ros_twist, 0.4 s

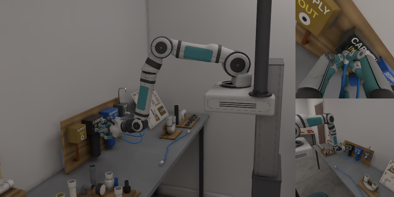R 756 115 194, 97 -4 -24, -8 -98 -16, 8, tips 0 -13 147, 17 -5 143, 7 12 147, -5 9 145, -9 -3 144. Base. Camera -102 1436 711, 39 -90 -22, -92 -39 -4

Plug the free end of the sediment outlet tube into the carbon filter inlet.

twist: {linear: {x: -0.002, y: -0.001, z: 0.001}, angular: {x: 0.02, y: -0.14, z: 0.02}}
gripper: {position: 0.000}
thumb: {thumb_x: 0.000, thumb_y: 0.000, thumb_z: 0.000}
index: {index_x: 0.000, index_y: 0.000, index_z: 0.000}
middle: {middle_x: 0.000, middle_y: 0.000, middle_z: 0.000}
ring: {ring_x: 0.000, ring_y: 0.000, ring_z: 0.000}
little: {little_x: 0.000, little_y: 0.000, little_z: 0.000}
cmd_vel: {linear: {x: 0.000, y: 0.000}, angular: {z: 0.000}}
